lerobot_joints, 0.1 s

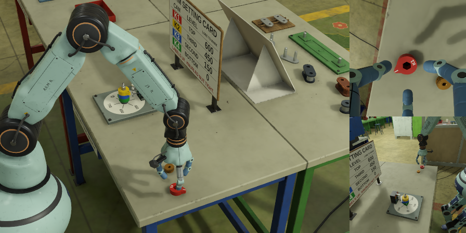R joints 39 25 115 9 34 -107, 325 -278 59, 0 0 -100, 48 87 0, 58, tips 0 -37 147, 32 18 146, -32 18 147. Torso joints 279. Base. Camera -449 -1136 1194, 53 59 -61, 75 -67 0
{"j1.pos": 39.2, "j2.pos": 24.9, "j3.pos": 115.4, "j4.pos": 8.8, "j5.pos": 34.2, "j6.pos": -107.3, "grip.pos": 40, "thumb_x.pos": 0.0, "thumb_y.pos": -36.9, "thumb_z.pos": 146.7, "index_x.pos": 31.6, "index_y.pos": 18.1, "index_z.pos": 146.5, "middle_x.pos": -32.0, "middle_y.pos": 18.5, "middle_z.pos": 146.8, "t1.pos": 279.1, "forward.pos": 0.0, "left.pos": 0.0, "turn_left.pos": 0.0}

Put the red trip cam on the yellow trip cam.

{"j1.pos": 39.1, "j2.pos": 25.7, "j3.pos": 115.5, "j4.pos": 9.0, "j5.pos": 33.5, "j6.pos": -107.9, "grip.pos": 41, "thumb_x.pos": 0.0, "thumb_y.pos": -36.6, "thumb_z.pos": 146.7, "index_x.pos": 31.9, "index_y.pos": 18.2, "index_z.pos": 146.5, "middle_x.pos": -32.2, "middle_y.pos": 18.7, "middle_z.pos": 146.9, "t1.pos": 279.1, "forward.pos": 0.0, "left.pos": 0.0, "turn_left.pos": 0.0}
